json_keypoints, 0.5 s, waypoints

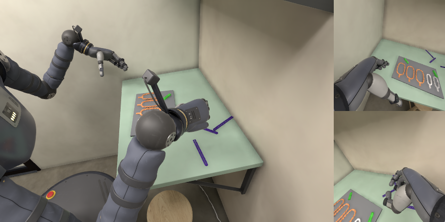R 551 -207 154, 26 71 -66, 95 -29 7, 7, tips 17 31 106, 18 63 107, 6 44 74, -10 40 66, -21 39 60. L 457 231 143, 3 -69 -72, -99 -14 9, 96, tips 15 12 123, 21 -106 124, 4 -106 125, -13 -107 122, -28 -104 102. Base. Camera 324 -533 491, 33 69 -65, 86 -51 -10
{"right": {"points": [520.0, -291.9, 232.4, 538.6, -203.0, 152.8, 564.1, -210.8, 154.6], "thumb": [17.5, 31.4, 106.0], "index": [17.8, 62.9, 107.5], "middle": [6.1, 43.5, 74.4], "ring": [-9.7, 40.3, 66.2], "little": [-21.2, 39.3, 59.7]}, "left": {"points": [452.5, 314.4, 229.0, 399.3, 222.8, 148.1, 513.7, 239.3, 137.5], "thumb": [15.0, 12.0, 123.1], "index": [21.1, -105.6, 124.2], "middle": [4.0, -106.2, 125.3], "ring": [-12.6, -106.9, 121.5], "little": [-28.2, -104.4, 102.2]}, "base": [0.0, 0.0, 0.000]}

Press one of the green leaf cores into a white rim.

{"right": {"points": [526.6, -253.3, 249.6, 542.1, -175.4, 158.6, 568.2, -179.1, 163.9], "thumb": [17.5, 31.2, 106.1], "index": [17.6, 63.1, 107.5], "middle": [6.0, 43.5, 74.5], "little": [-21.0, 39.3, 59.8]}, "left": {"points": [452.7, 314.7, 228.8, 399.5, 223.1, 147.9, 513.8, 239.5, 137.3]}, "base": [0.2, 0.0, 0.001]}
